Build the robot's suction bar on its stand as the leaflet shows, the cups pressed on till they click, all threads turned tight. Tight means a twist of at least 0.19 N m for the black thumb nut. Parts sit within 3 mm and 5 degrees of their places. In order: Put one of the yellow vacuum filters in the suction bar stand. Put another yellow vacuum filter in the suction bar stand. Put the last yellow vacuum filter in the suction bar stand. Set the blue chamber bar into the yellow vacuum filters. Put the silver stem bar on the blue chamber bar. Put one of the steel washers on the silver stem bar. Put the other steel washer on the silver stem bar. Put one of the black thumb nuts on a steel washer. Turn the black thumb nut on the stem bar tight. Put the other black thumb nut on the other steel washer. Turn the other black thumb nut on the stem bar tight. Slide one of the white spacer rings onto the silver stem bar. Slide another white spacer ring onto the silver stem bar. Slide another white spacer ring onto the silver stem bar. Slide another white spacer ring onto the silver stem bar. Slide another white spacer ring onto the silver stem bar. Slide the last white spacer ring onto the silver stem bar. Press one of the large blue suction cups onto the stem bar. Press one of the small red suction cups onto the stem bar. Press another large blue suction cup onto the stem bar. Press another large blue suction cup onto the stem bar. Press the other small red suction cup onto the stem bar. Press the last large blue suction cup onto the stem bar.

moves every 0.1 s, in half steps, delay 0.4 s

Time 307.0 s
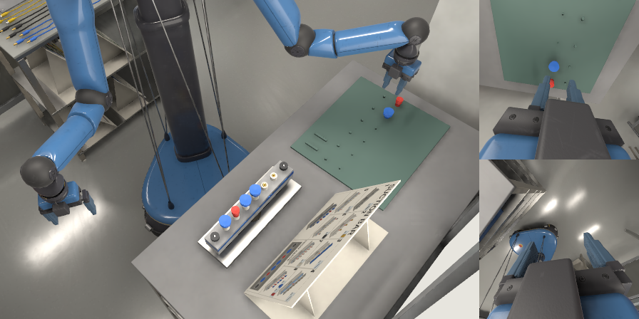C557 R373769372500600500405500470094e381733448 L609765485499600500424499565036e532724497

L509564504
L503540501
L500520500
hold
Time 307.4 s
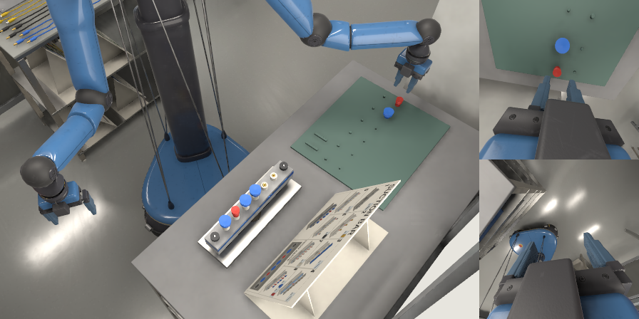C557 R373768372500600500405500470094e381733448 L621778496499600500424499565036e542718500

hold
L499510498
L499522498
L500528500
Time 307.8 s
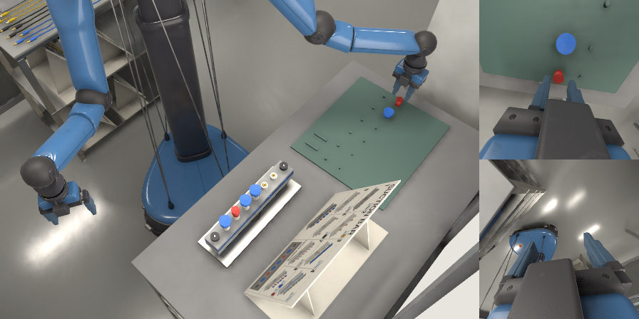C557 R373769372500600500405500470094e381733448 L622788496499600500424500565036e544716501

L500530500
L500528500
L502520499
L500510500
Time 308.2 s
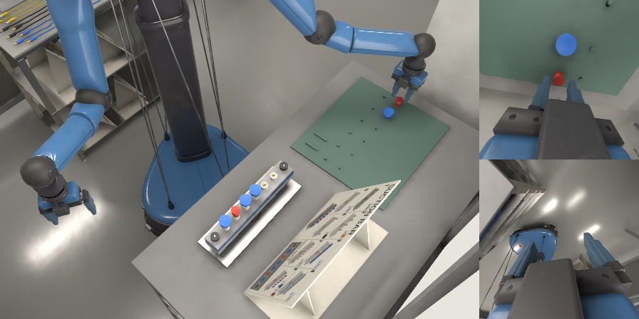C557 R373769372500600500405500470094e381733448 L622791496500600500424500565036e544716501

hold
hold
L500500500500500500464
hold
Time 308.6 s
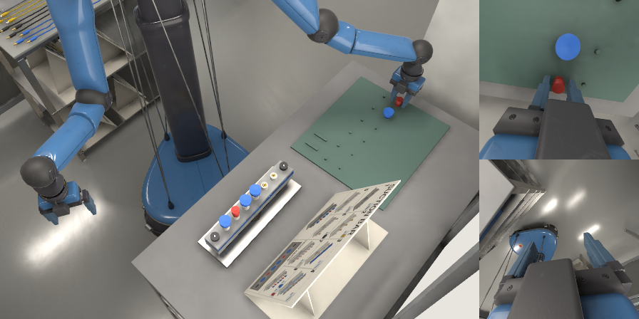C557 R373769372500600500405500470094e381733448 L622797496500600500424500565036e546714500

hold
hold
hold
hold
hold
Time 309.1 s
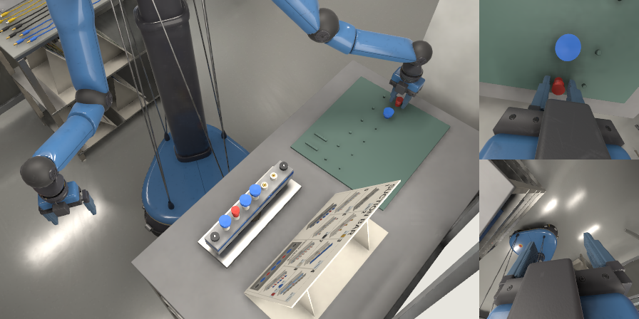C557 R373769372500600500405500470094e381733448 L622797496500600500424500565035e546714500

hold
L500480500
L499460498
L492436493
L482416487
L465414474
